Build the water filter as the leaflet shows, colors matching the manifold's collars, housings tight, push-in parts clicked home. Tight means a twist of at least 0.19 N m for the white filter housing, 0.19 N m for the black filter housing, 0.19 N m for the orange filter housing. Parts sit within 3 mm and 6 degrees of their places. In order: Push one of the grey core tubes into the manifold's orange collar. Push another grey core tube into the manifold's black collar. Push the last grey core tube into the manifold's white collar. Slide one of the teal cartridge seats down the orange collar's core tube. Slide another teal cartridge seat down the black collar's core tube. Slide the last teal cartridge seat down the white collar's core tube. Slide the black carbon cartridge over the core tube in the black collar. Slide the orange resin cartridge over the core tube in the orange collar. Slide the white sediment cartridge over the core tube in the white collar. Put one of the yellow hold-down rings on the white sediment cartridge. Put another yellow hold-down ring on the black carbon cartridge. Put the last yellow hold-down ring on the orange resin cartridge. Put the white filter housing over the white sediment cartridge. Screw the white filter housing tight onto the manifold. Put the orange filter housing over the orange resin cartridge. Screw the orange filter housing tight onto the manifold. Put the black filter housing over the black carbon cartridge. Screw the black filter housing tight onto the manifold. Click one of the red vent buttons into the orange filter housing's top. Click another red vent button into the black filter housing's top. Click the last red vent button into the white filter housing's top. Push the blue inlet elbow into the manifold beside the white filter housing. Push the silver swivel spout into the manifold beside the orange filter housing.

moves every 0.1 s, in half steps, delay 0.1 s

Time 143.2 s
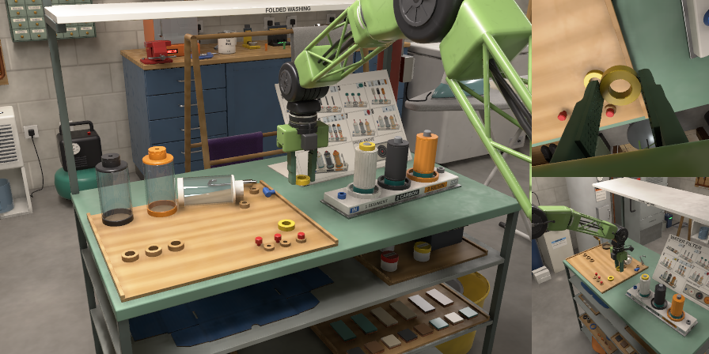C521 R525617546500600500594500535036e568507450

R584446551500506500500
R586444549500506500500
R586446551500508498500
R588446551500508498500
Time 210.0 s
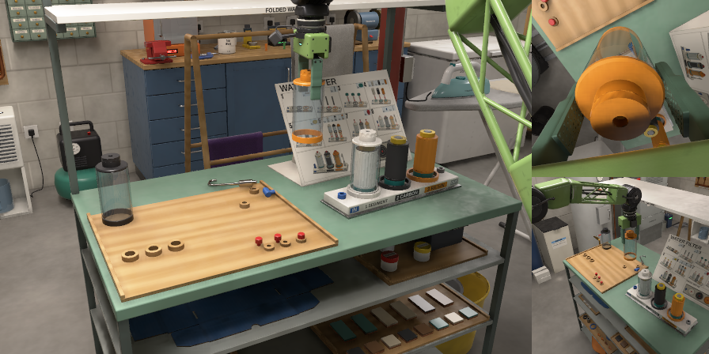C521 R530568562499600500468500595073e572491455

R596454536500468500500
R596458536500468500500
R599468538500468500500
R603480541500468498500
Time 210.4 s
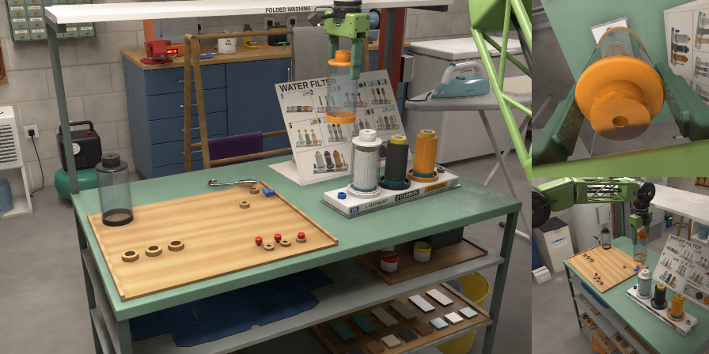C521 R548560569499600500449500586073e580491457

R603496543500466498500
R601510544502466500500
R601522544502468500500
R599532544500468500500
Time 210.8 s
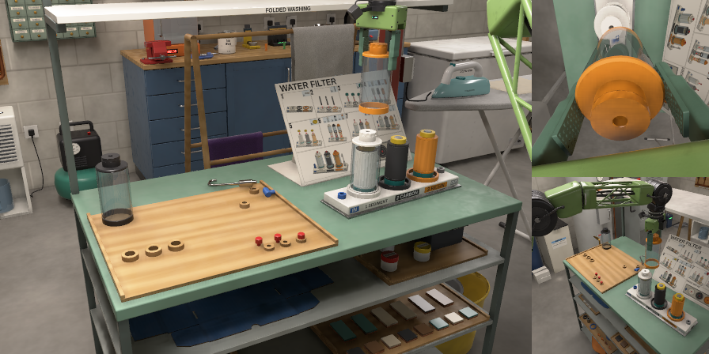C521 R573559579499600500427499568073e593496465

R595536546500468500500
R597534544500468500500
R597536544500468500500
R595536544502468500500
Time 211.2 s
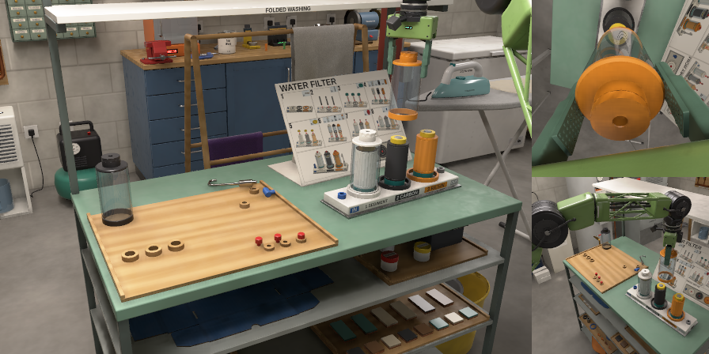C521 R591565587499600500414499551073e600501472

R580538536502474498500
R555540522500484498500
R528532513500492500500
hold
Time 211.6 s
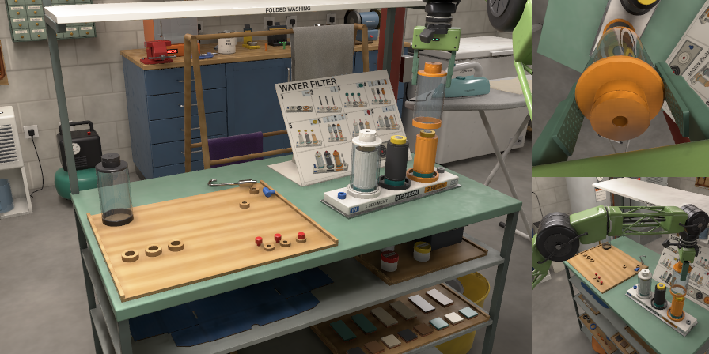C521 R608575595500600500406500534073e609509480

R500500500
hold
hold
R500510498
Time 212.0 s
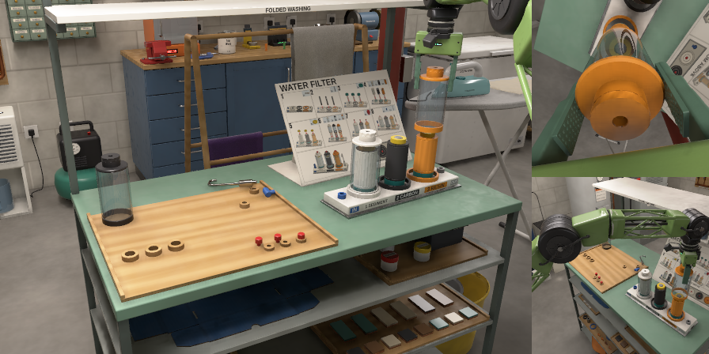C521 R609576595499600500406499533073e610509480

R498524500502500498500
R498542500
R498556500
R502570500
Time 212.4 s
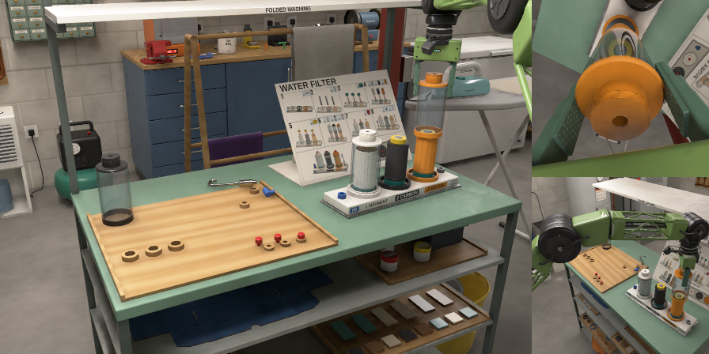C521 R609583595500600501406500533073e609509480

R500576500
R500576500
R500574500
R500562500
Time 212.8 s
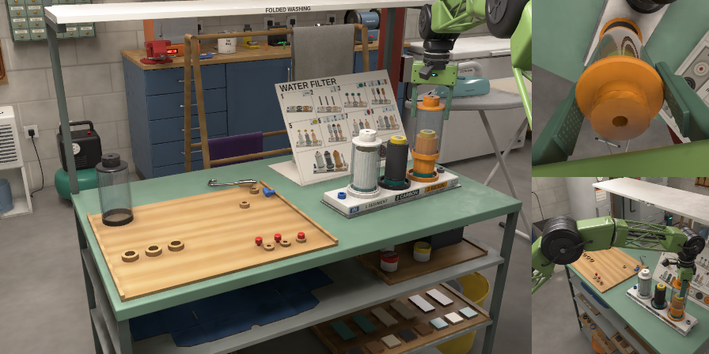C521 R609599595500600501406500533073e609512482

R500546498
R500528498
R500518500
R500510500
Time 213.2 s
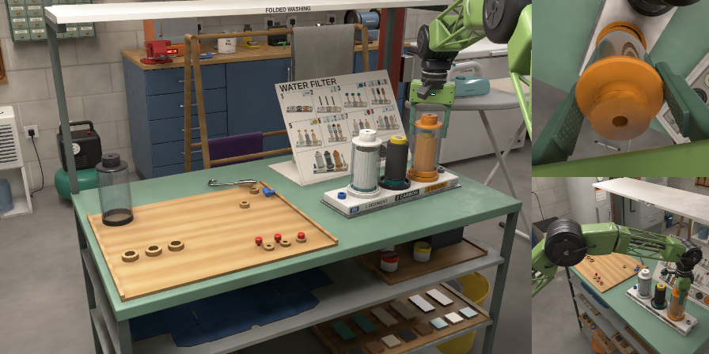C521 R609607595500600501406500533073e609514483

hold
hold
R500504500
R500500500500500500512
R500498500
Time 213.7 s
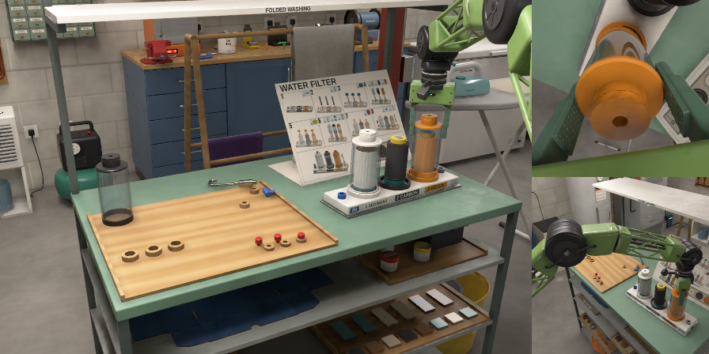C521 R609607595500600501406500533073e609514484

hold
hold
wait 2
R500500500500500500497
R498500500
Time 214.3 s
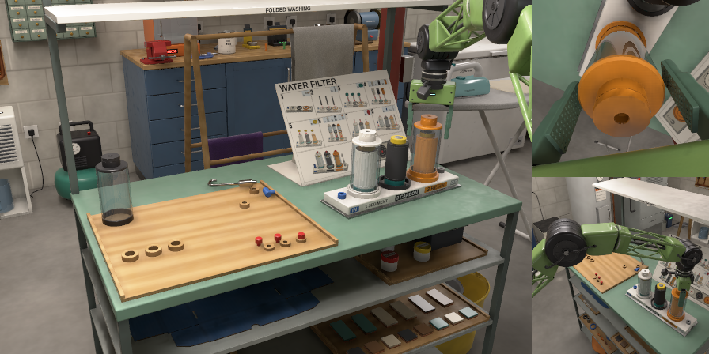C521 R609607595500600501406500533085e609514483

R498500502500500500477
hold
hold
hold
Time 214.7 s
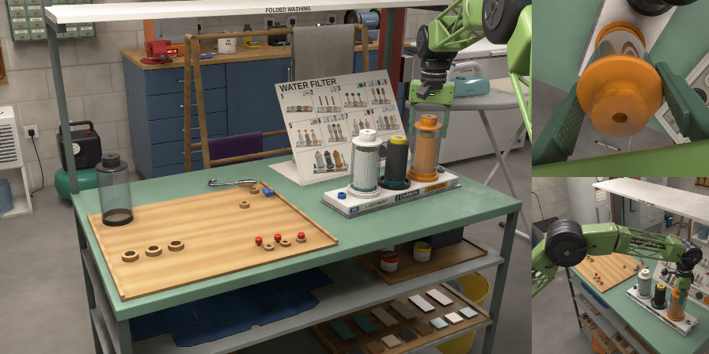C521 R609607596500600501406500533073e609514484

R500500500500518500500
R500500500500550500500
R500502500500572502500
R500502500500580502500
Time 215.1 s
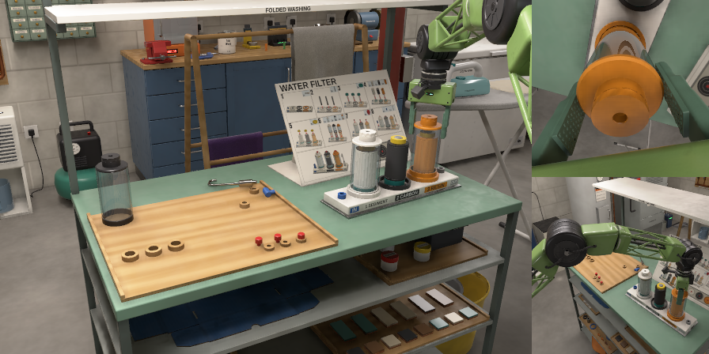C521 R609607595501600501420500561073e609514484

R500502500500582502500
R500502500502582502500
R498502500502582502500
R498502500502582502500
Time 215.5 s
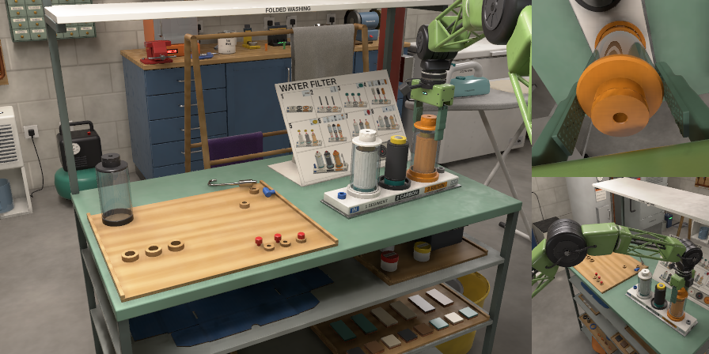C521 R609607595501600500462500593073e609514484

R498502502502582502500
R500502502502582502500
R500502502502582502500
R498502502502582502500
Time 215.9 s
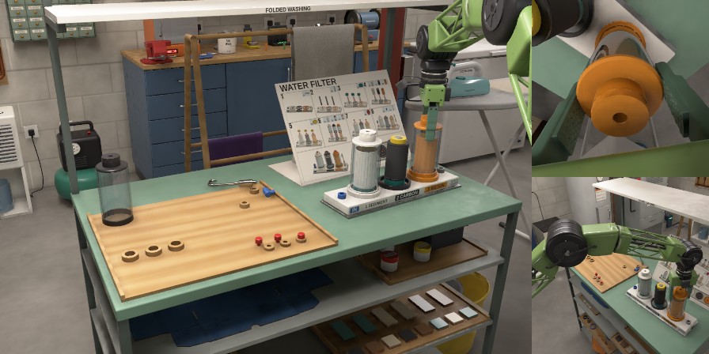C521 R609607595501600500530500595073e609514484

R498502502504582502500
R498502502504580502500
R500502502504580500500
R500502502504582500500
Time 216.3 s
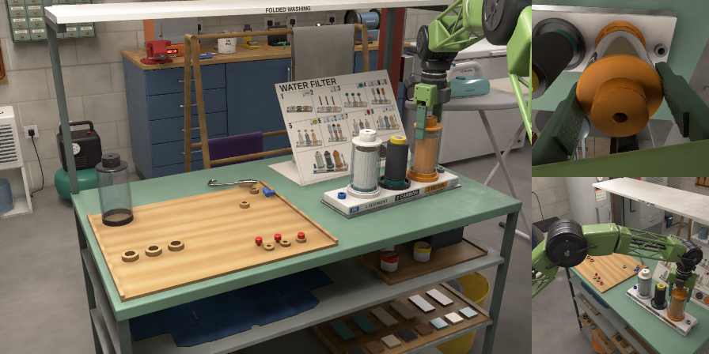C521 R609607595500600499574500568073e609514484

R500502502504582500500
R500502502504582500500
R500502502502582500500
R500502502502582500500
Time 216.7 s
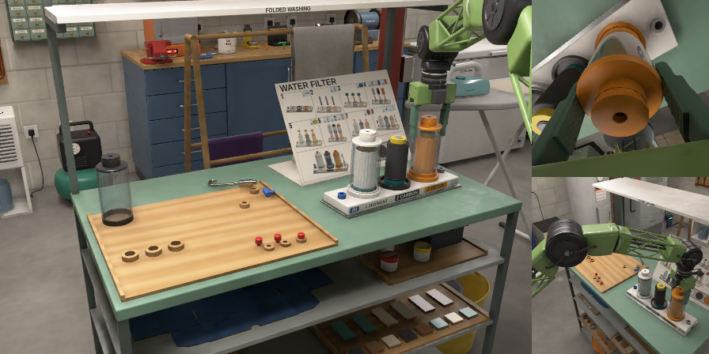C521 R608608595500600500599500513073e609514484

R500502502502582500500
R500502502502582500500
R500502502502582500500
R500502502502582500500
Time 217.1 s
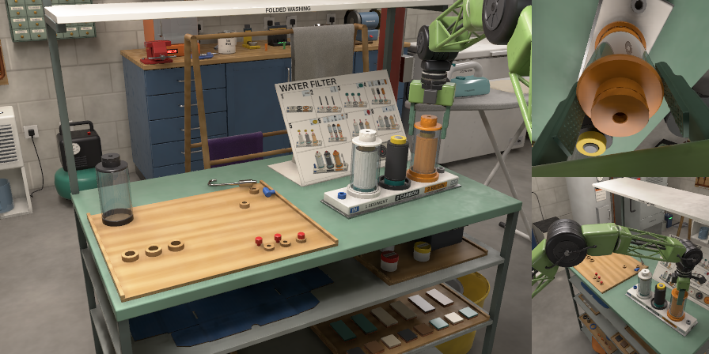C521 R608608595500600500585500447073e609514484

R500502502502582500500
R502502502502582500500
R502502502502580500500
R502502502502580500500
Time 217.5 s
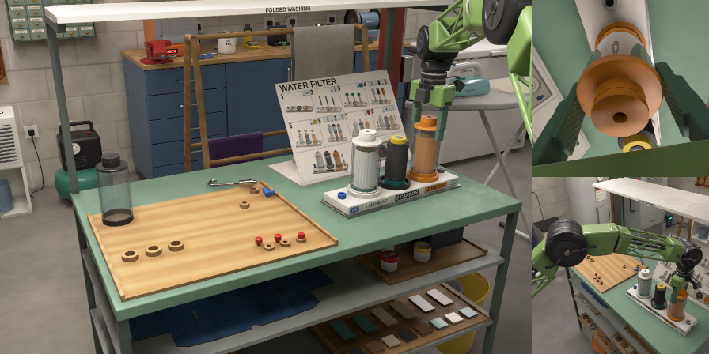C521 R608608595500600500539500408073e609514484

R502502502502582500500
R502502502502582500500
R502502502502582500500
R502502502502582500500
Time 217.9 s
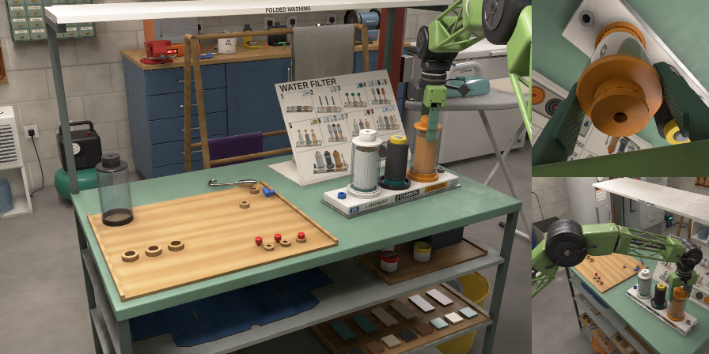C521 R608608595500600500487500401073e609514484

R502502502502582500500
R502502502502582500500
R502502500502582500500
R502502500502566500512
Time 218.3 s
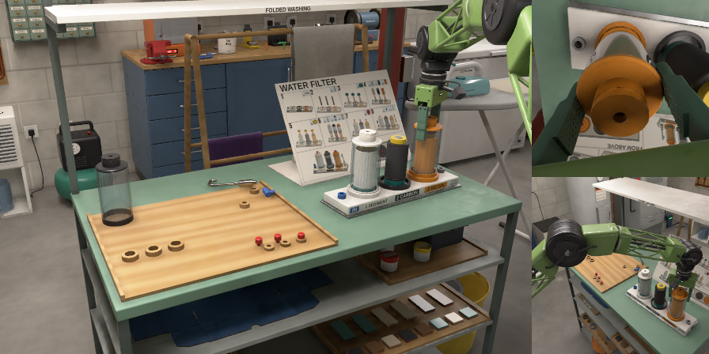C521 R608608595500600500432500426073e609514484

R502500500502534500500
R500500500
R498498500500500500500
R500500500500484500500
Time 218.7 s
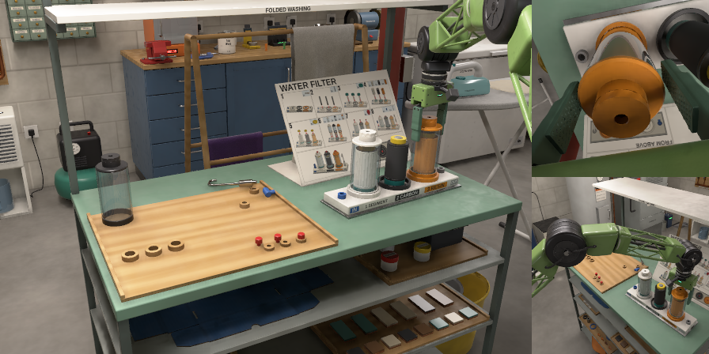C521 R609608595500600501418501443085e609514484

R500500500500452500500
R500500500500428500500
R500500502500420498500
R500500500500418498500
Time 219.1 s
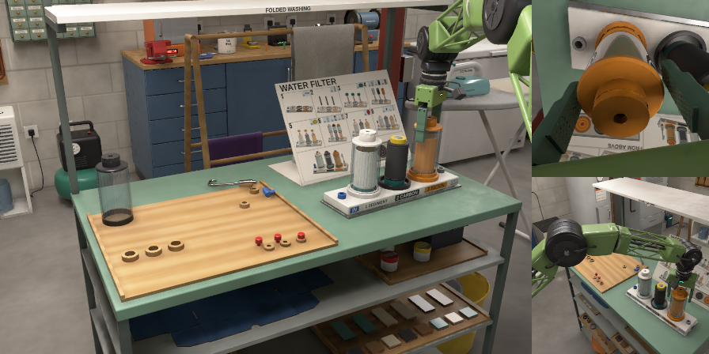C521 R609608595500600501444501417085e609514484

R500500500500418500500
R500500500500418500500
R500500500500418500500
R500500500500418498500
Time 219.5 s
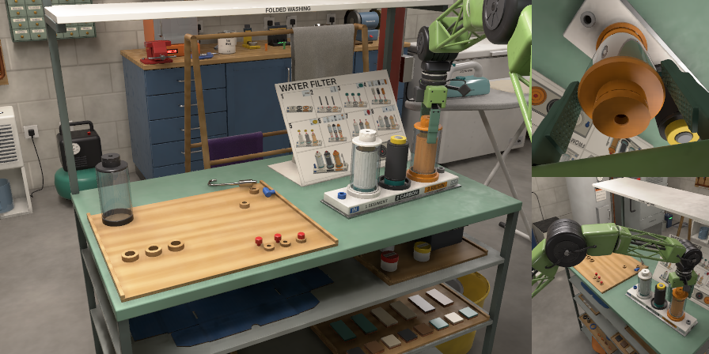C521 R608608595500600501510501401085e609514483

R500500500500418498500
R500500500498418500500
R500500500498418500500
R500502500500418500500
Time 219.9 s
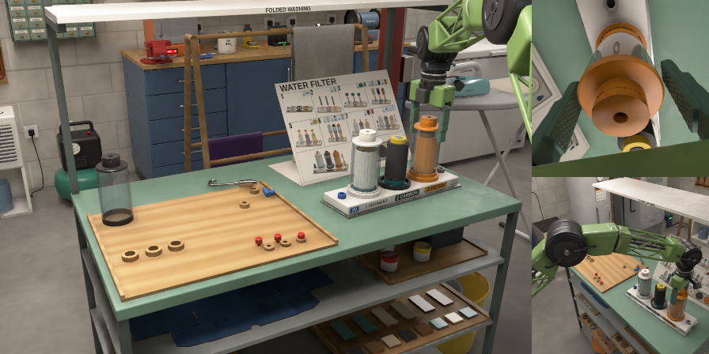C521 R609608596500600500559500420085e609514484

R498500500500418500500
R500498500500418500500
R500502500500418498500
R500500498500420498500
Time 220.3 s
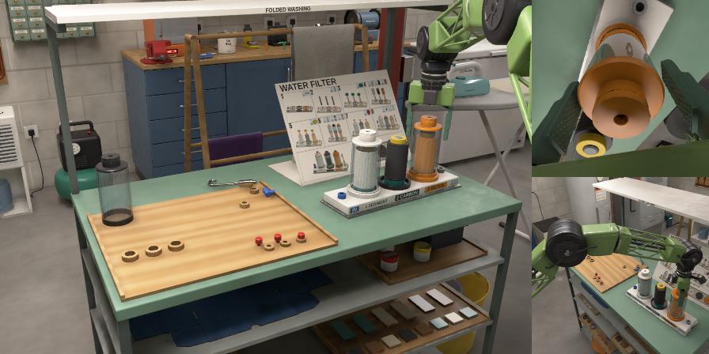C521 R608608596500600501595500468085e609514484

R500500500500420500500
R502500500500418500500
R500500500500418500500
R500500500500418500500
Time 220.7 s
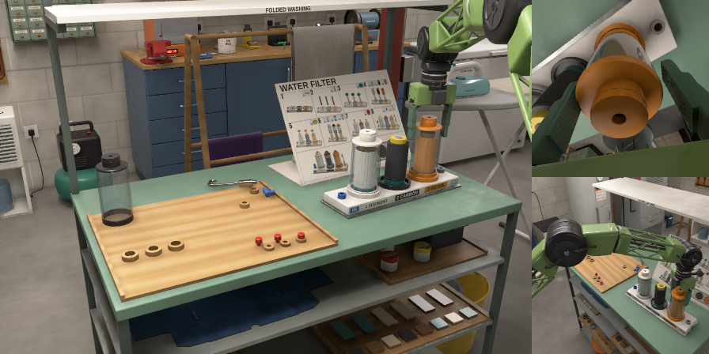C521 R608608595500600501594500535085e609514484

R500500500500418498500
R500500500500418498500
R498500500500418500500
R500500500500418500500
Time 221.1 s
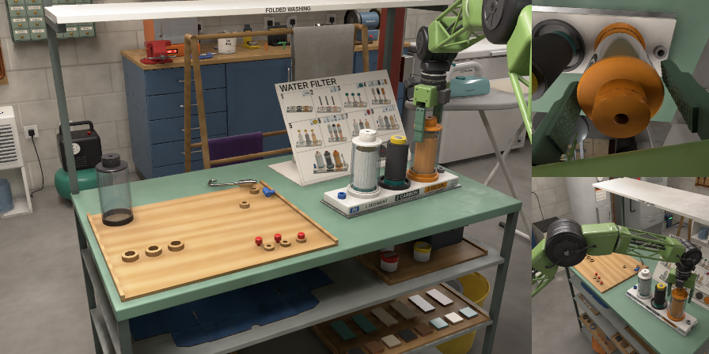C521 R608608595500600501556499583085e609514484

R500500500500418498500
R500500500500418498500
R500500500500422500500
R500498500500450500500
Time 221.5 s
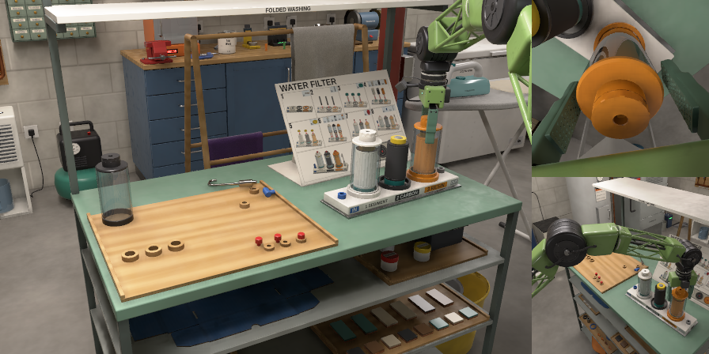C521 R608608595500600501499499600085e609514483

R500500500500480500500
hold
R502500500500500500476
hold
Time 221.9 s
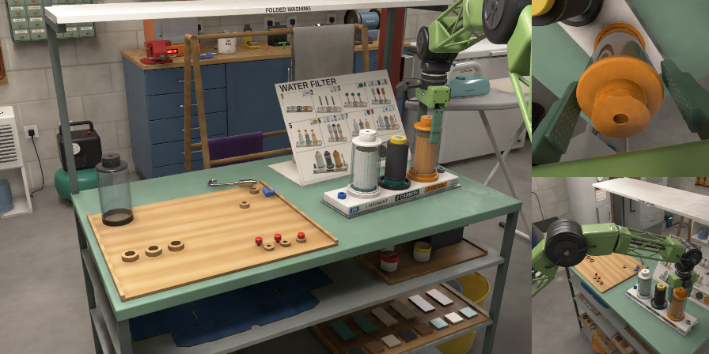C521 R609608595500600501490499600085e609514483

hold
hold
hold
hold
R500500500500536500500
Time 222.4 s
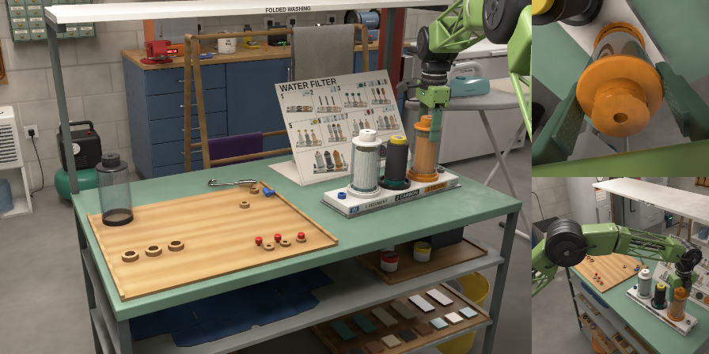C521 R609608595500600501490499600074e609514483

R500500500500570500500
R498500500500584500500
R498500502500584502500
R500500502500584502500
